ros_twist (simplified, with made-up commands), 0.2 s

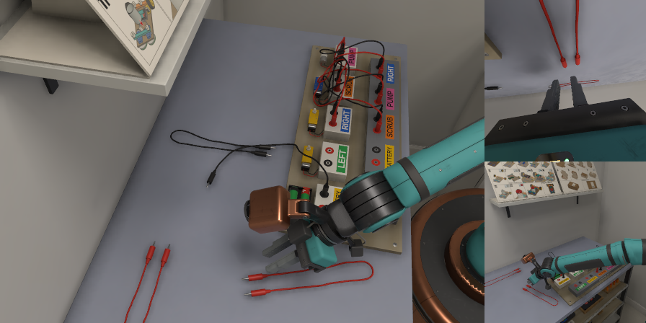R 733 196 68, 70 10 -71, -15 99 0, 22. Camera 796 588 852, -1 -63 -78, -100 1 0

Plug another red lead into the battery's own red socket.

twist: {linear: {x: 0.007, y: 0.002, z: -0.029}, angular: {x: 0.01, y: -0.02, z: 0.00}}
gripper: {position: 0.022}
